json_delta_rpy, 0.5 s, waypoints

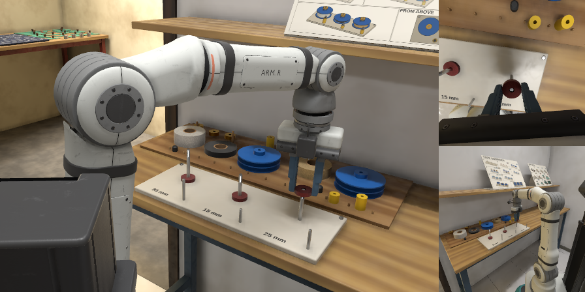R 266 -354 78, 0 0 -100, -44 -90 0, 32. Base. Camera -397 -123 438, 92 -9 -38, -9 -100 3

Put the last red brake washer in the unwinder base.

{"arm": {"position": {"x": 0.1, "y": -0.1, "z": -44.6}, "grip": 0.20}, "base": {"forward": 0.3, "left": 0.0, "turn_left": 0.0}}
